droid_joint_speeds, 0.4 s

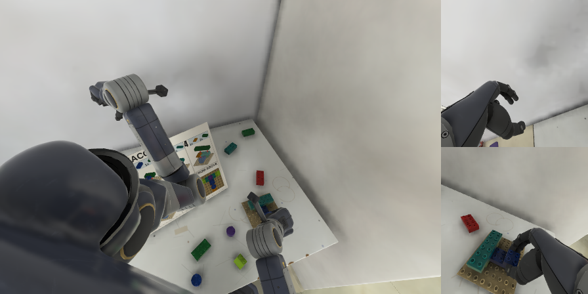R joints 39 -10 -84 98 -44 -73 91, 383 14 43, 20 28 -94, 81 -59 0, 26, tips 15 25 124, 24 66 125, 6 66 125, -10 43 56, -22 42 51. L joints 18 37 30 120 -42 -86 -15, 303 580 342, -13 46 -88, -39 -84 -38, 46, tips 15 -16 124, 24 -77 125, 7 -77 125, -10 -40 66, -21 -39 59. Torso joints 653. Base. Head 33 50. Camera 95 43 710, 54 35 -77, 54 -84 0

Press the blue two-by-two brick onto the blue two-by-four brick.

[0.06, -0.02, -0.08, 0.09, 0.00, -0.07, -0.06, 0.65, 0.002, -0.046, 0.010, 0.002, 0.027, 0.005, 0.001, 0.027, 0.005, 0.000, 0.000, 0.000, 0.000, 0.000, 0.000, 0.01, 0.00, 0.01, 0.01, 0.02, 0.00, -0.01, 0.52, 0.000, 0.000, 0.000, 0.000, 0.000, 0.000, 0.000, 0.000, 0.000, 0.000, 0.000, 0.000, 0.000, 0.000, 0.000, 0.001, 0.000, 0.000, 0.000, 0.00, 0.00]
